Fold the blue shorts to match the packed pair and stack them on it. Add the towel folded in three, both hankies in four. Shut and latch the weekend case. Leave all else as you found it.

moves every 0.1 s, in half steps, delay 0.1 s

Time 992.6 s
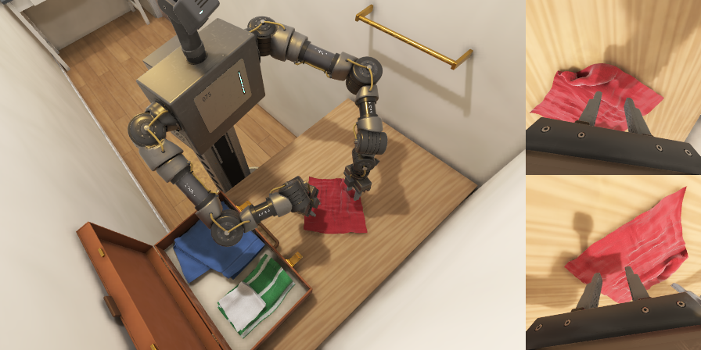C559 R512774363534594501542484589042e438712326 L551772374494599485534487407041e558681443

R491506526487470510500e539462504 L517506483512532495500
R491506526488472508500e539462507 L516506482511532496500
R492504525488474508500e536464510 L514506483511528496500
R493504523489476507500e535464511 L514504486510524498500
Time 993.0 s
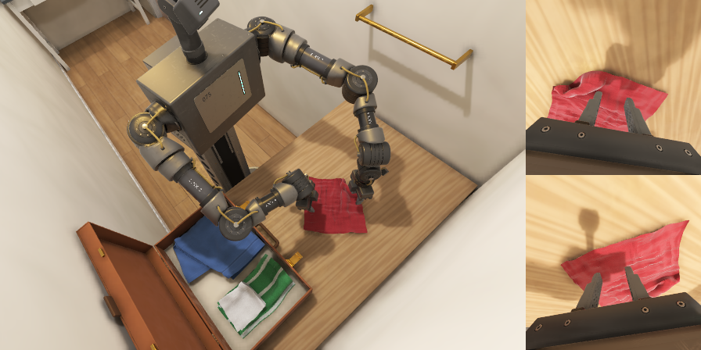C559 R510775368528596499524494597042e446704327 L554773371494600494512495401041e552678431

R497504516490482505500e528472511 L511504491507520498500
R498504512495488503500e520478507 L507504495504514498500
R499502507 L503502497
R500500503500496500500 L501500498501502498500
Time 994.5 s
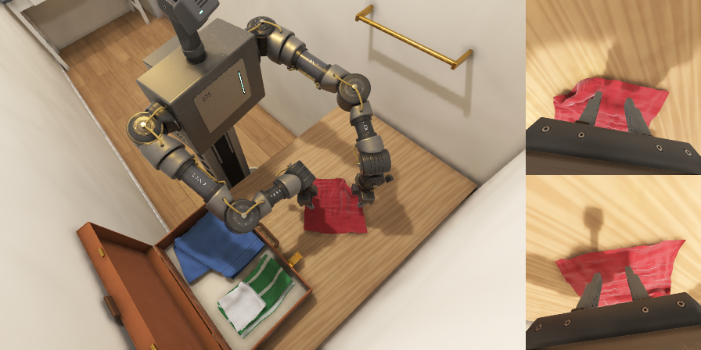C559 R510776371526597497512500599042e452698329 L556774369495600500499500400041e546678422

R500502500 L500502500
R500506503500502500500e507490501 L497506500
R500512506e510488503 L497514500
R499514507500504500500e509492505 L497518503
R499518507500504500500 L497522503500498500500
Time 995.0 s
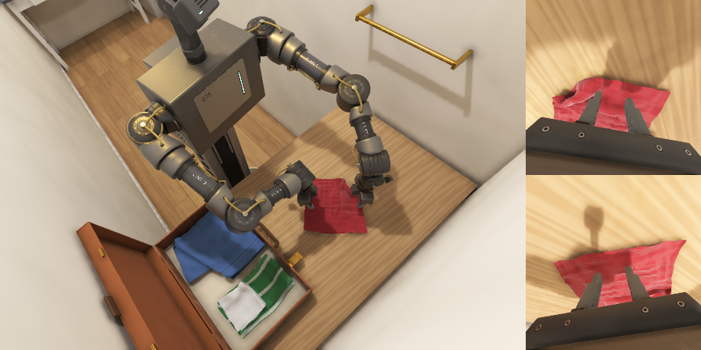C559 R510777372526597497512500599042e453697329 L556775369495600500499500400041e545679422

R499520507500504500500 L497524503
R499520507500504500500 L496524502
R499518507500504500500 L497522503
R499514507 L499516502
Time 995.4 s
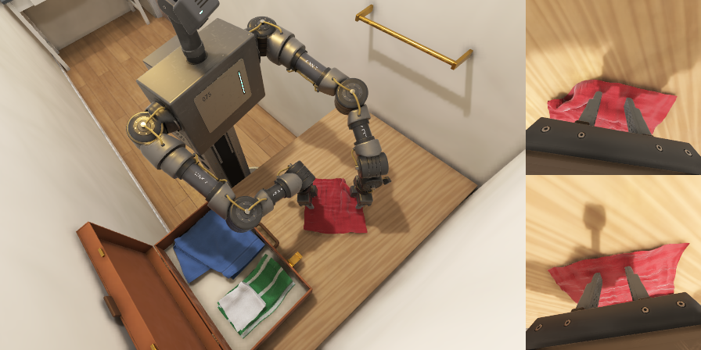C559 R510781373525597496515500599042e453698331 L555780370495600500500500400041e544682422

R499510504 L499510502
hold
hold
hold
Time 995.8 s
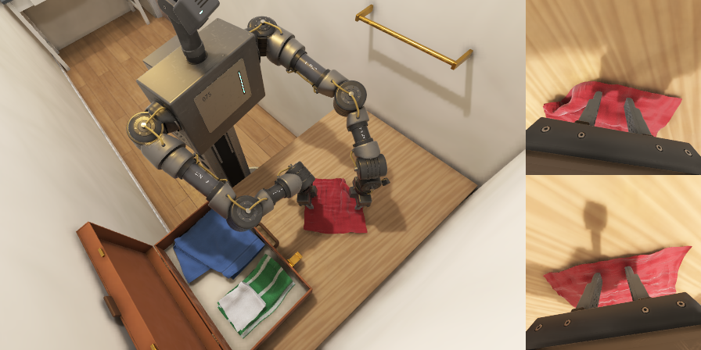C559 R510783374525597496516500599042e453700332 L555782370495600500500500400041e543683421

R500504503 L499506502
R500508503 L500510503
R500510506 L499514504
R500508503 L499512504
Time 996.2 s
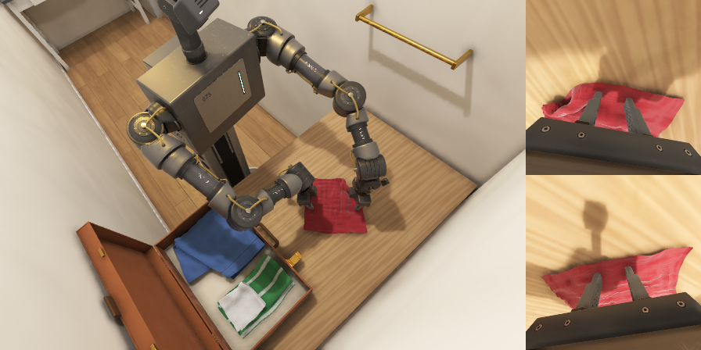C559 R510784374525597496516500599042e453701332 L555784370495600500500500400041e543684421

hold
R500502500
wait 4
R500502500
R500504500
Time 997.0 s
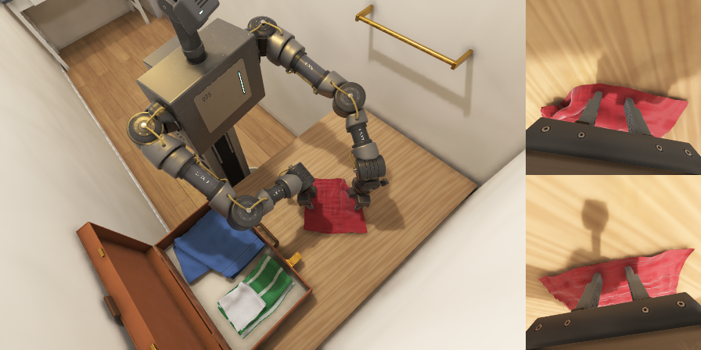C559 R510785375525597496516500599042e453701333 L555785371495600500500500400041e543685422

R500506500
R502506501
R502506501
R502506501500502500497
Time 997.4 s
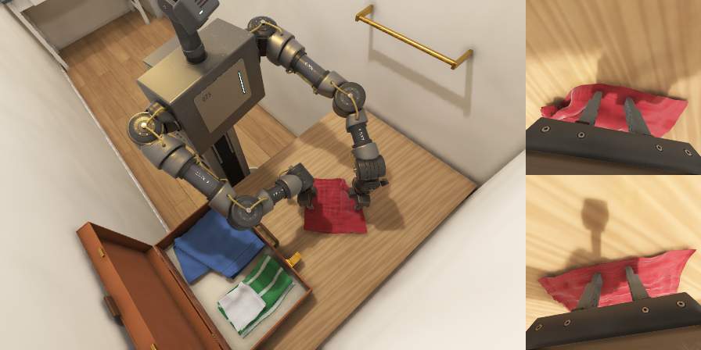C559 R510786375525597496516500599042e453702333 L555785371495600500500500400041e543685422

R500506500
hold
R500506500500500500509
hold
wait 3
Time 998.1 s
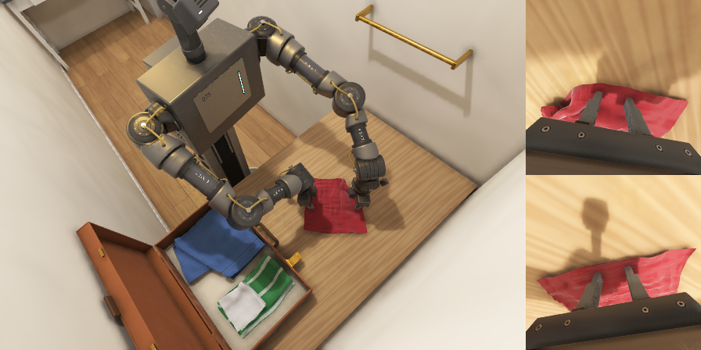C559 R510786375526597496517500599041e453702333 L554785371495600500500500400041e543685422

hold
L503502500
L503504500
L500506500
L498506499
L500508500
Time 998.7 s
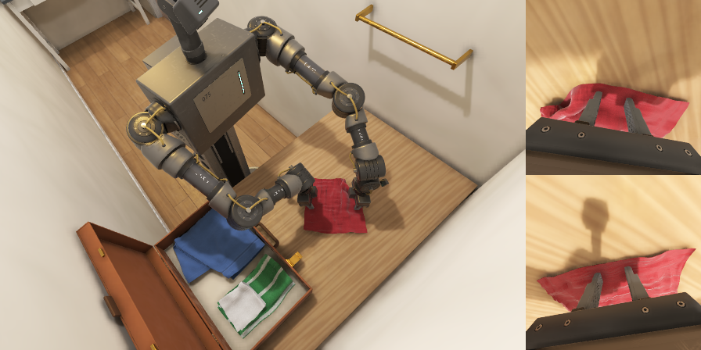C559 R510786375526597496517500599041e453702333 L555786371495600500500500400041e543686421

L500508500
R500504500 L500508500
L500508500
R500506500 L500508500500498500494
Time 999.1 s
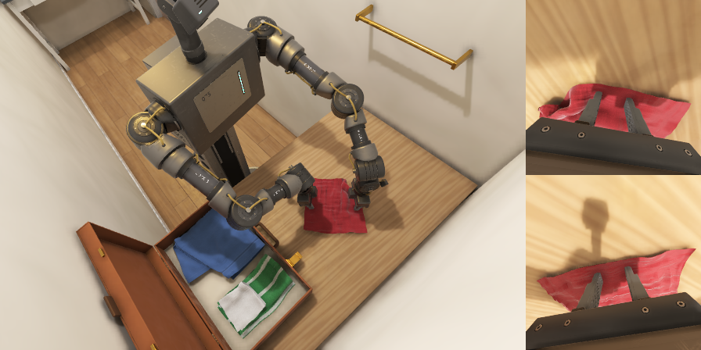C559 R510786375526597495517500599041e453702333 L555786371495600500500500400041e542686421

hold
L500506500502500501494
hold
hold
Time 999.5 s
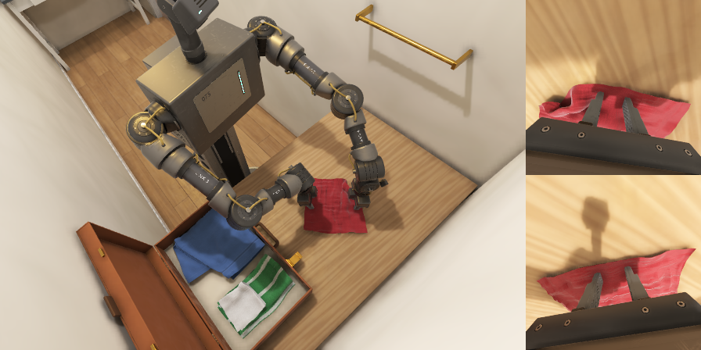C559 R510786375526597495517500599041e453702333 L555786370495600500501500400035e542686421

L500506503499500502500
L502508501499500502495
hold
L499506502
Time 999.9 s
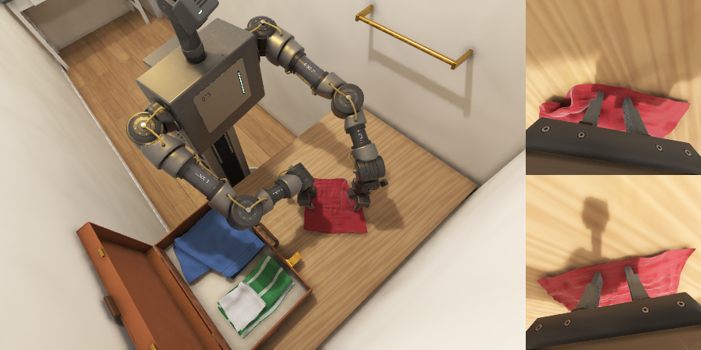C559 R510786375526597495517500599041e453702333 L555786370495600500501500400035e542686421

L499506502
L499506502500500500495
hold
hold
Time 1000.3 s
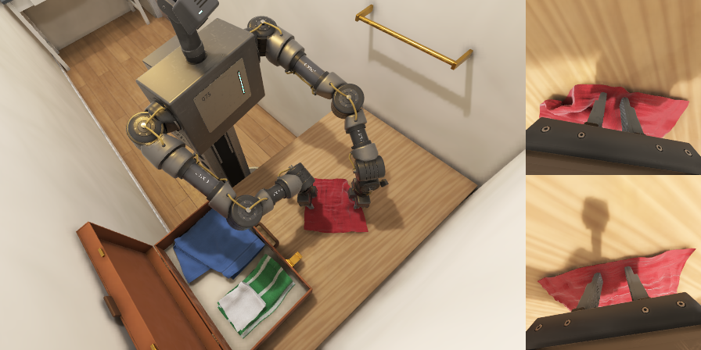C559 R510786375526597495517500599041e453702333 L555786370495600499501499400025e542686421

L502508501502500501500
L500508503502500501494
L499506502
hold
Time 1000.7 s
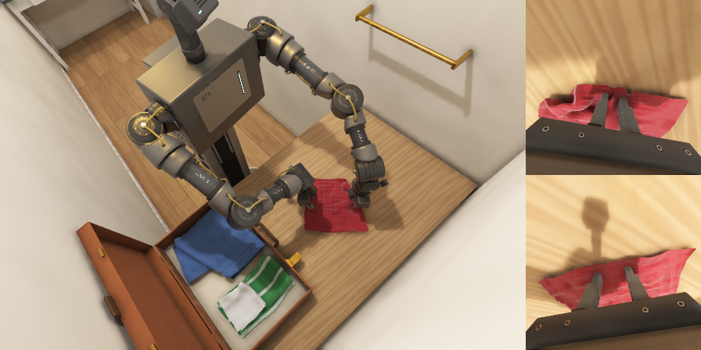C559 R510786375526597495517500599041e453702333 L555786370495600500500500400019e542686421

hold
L499508502502500501495
hold
L500506503
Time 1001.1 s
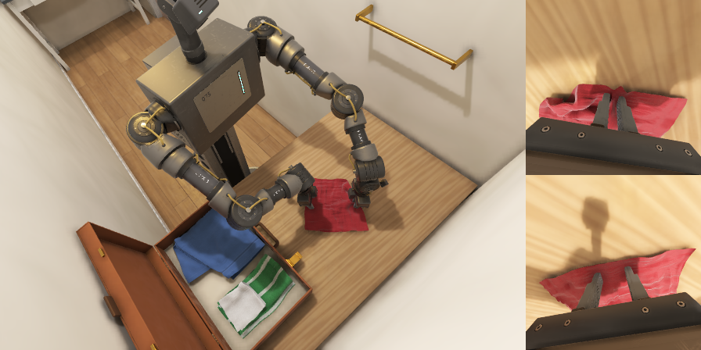C559 R510786375526597495517500599041e453702333 L555786370495600500500500400014e542686421

hold
L500508503500500500496
hold
L500506503502500501497
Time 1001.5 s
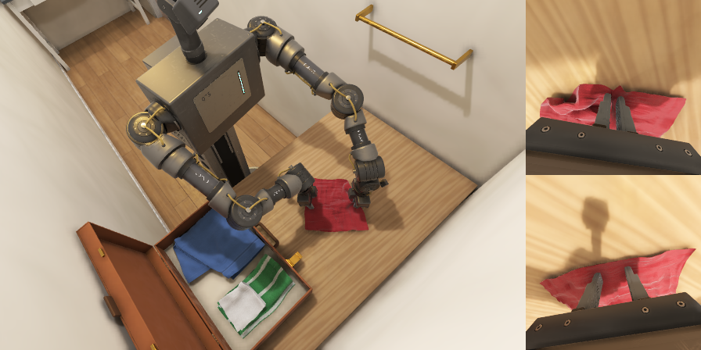C559 R510786375526597495517500599041e453702333 L555786370495600500500500400011e542686421

hold
L500506503502500501497
L499508502
hold
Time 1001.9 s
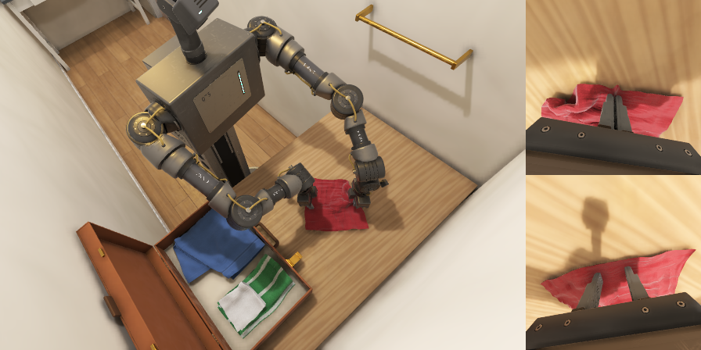C559 R510786375526597496517500599041e453702333 L555786370495600500500500400002e541686421

hold
L500506503
hold
L500508503
hold
hold
L499506502
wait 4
R501506498500500500494
hold
hold
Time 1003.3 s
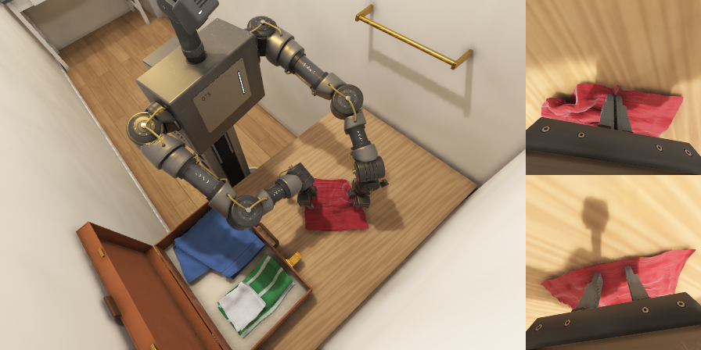C559 R510786375526597496517500599037e453702333 L555786370495600500500500400002e541686420

R498506499
R498506499500500500495
hold
hold
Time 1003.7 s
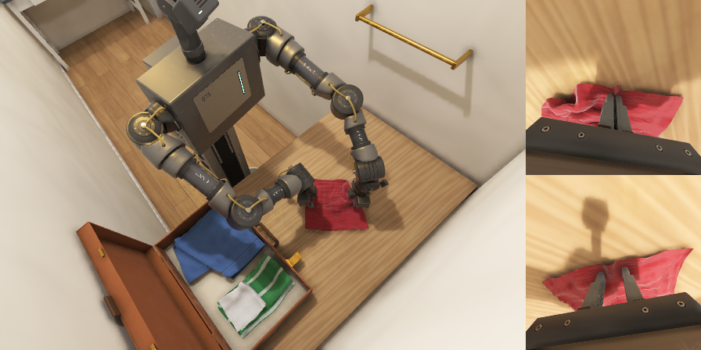C559 R510786375526596496517500599030e453702333 L555786370495600500500500400002e541686420

hold
R498508499500500503495
hold
R498506499
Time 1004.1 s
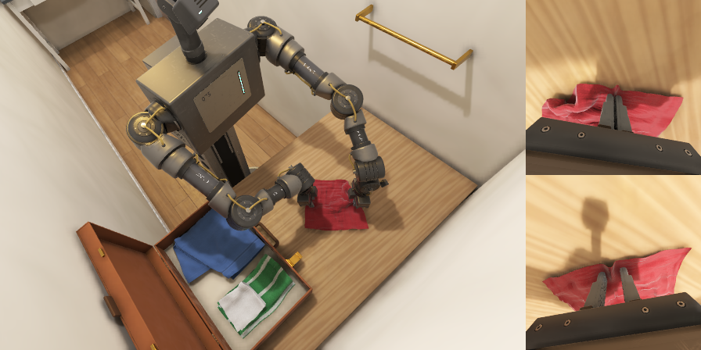C559 R510786375526597496517500599025e453702333 L555786370495600500500500400002e541686420

R498506499500500500500
R500506500500500500494
hold
hold
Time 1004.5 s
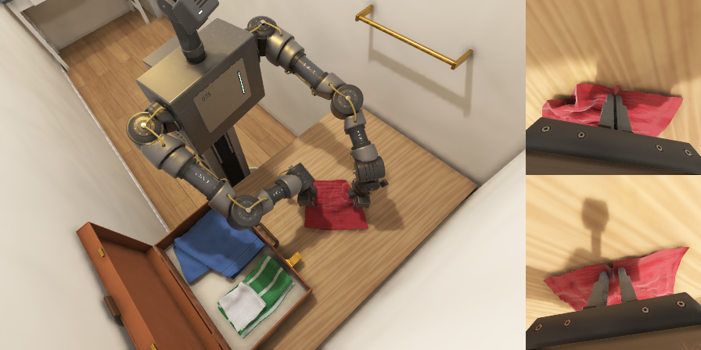C559 R510786375526597496517500599019e453702333 L555786370495600500500500400002e541686420

hold
R498506499500500500495
hold
hold
hold
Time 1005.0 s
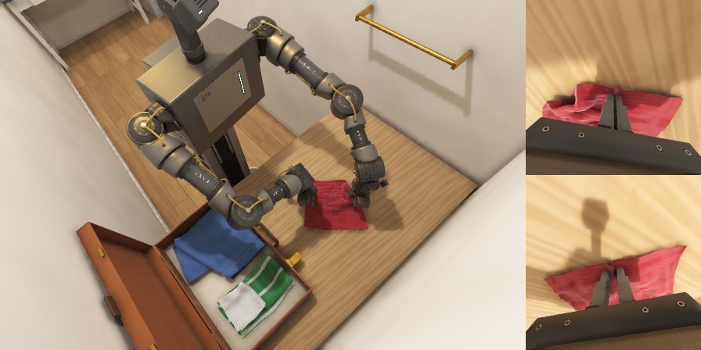C559 R510786375526596496517500599014e453702333 L555786370495600500500500400002e541686420

R500508497500500500496
hold
R498506499
hold
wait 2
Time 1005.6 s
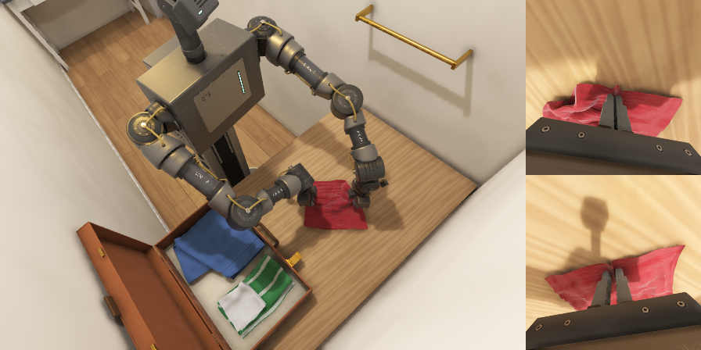C559 R510786375526596496517500599011e453702333 L555786370495600500500500400002e541686420

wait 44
R500508500500500503497
R500506500500500503497
hold
R498506499500500500500
R498506499500500500495
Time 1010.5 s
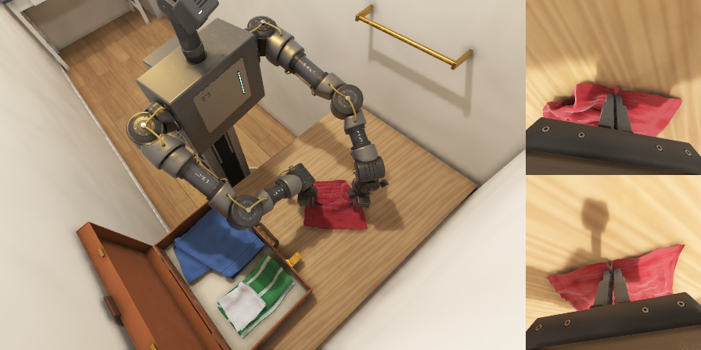C559 R510786375525597496517500599006e453702334 L555786370495600500500500400002e541686420

hold
hold
R500508500
hold
R500506500
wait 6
R498504499 L502502501499498502500
R497500497 L502496501
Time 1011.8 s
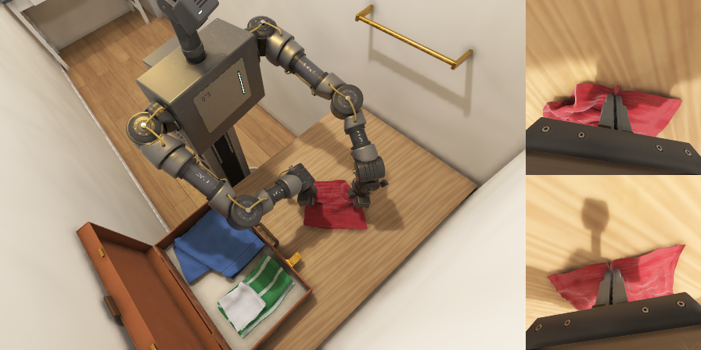C559 R510786375526597496517500599002e453702333 L555786370495600500500500400002e541686420

R495496496 L504486498
R495492493 L505476494498500499500
R495490490 L505470491497500497500
R495488488498500499500 L505468488494500498500
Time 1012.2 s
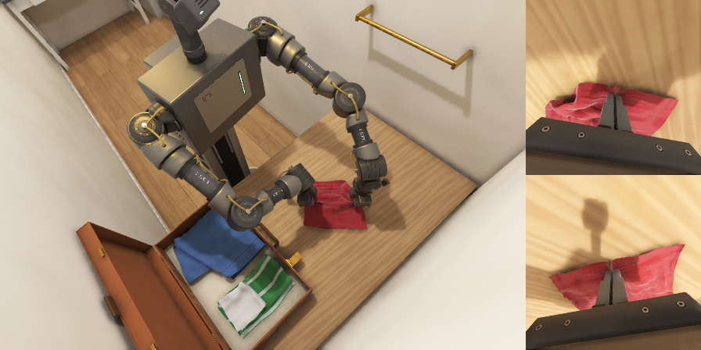C559 R510785374525597496517500599002e453702332 L555784370495600499501499400002e543685422

R497490485497498497500 L504466485493500499500
R500490482497498497500 L506466484491500498500
R501492480496498499500 L504466483491500498500
R501490480496498499500 L503466484491498498500
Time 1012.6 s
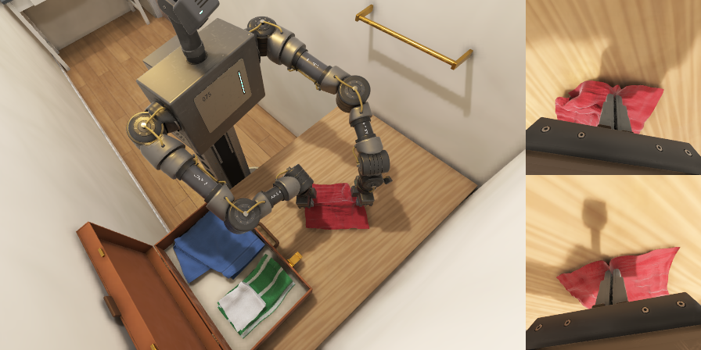C559 R509783371527596495516501599002e451700330 L556777367497600495501495400002e547680424

R503490481494496498500 L504464483488496498500
R504488477495496496500 L503464481488496498500
R505488475493496496500 L501464480488496498500
R505488473494496498500 L500464479488494498500
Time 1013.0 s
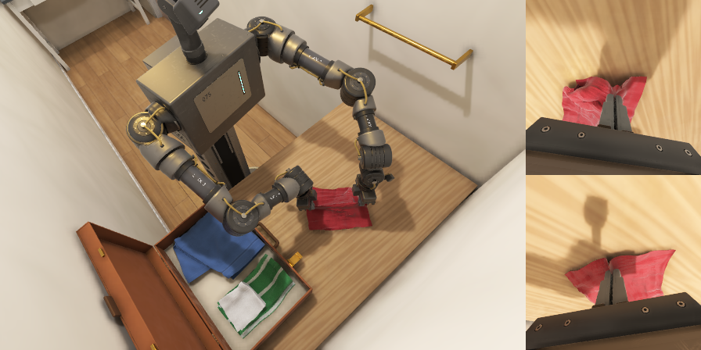C559 R510781367529595492514504599002e451698328 L557771364498599487503488401002e550677428

R506486474494496498500 L503466479488494498500
R506486471494496498500 L504466480488494498500
R508486472493496496500 L503468481488496498500
R506486471493496496500 L504472485488494498500
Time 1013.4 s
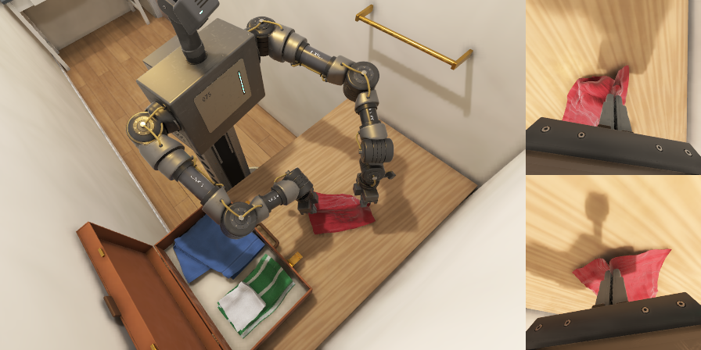C559 R511778361531594489511508599002e450696325 L557764359500598480506480402002e553674430

R507484470491494498500 L504474485488492498500
R507484470493490499500 L504476485491490498500
R507484470493488499500 L506478487493488499500
R506482468491490498500e499476486 L508480488492488501500
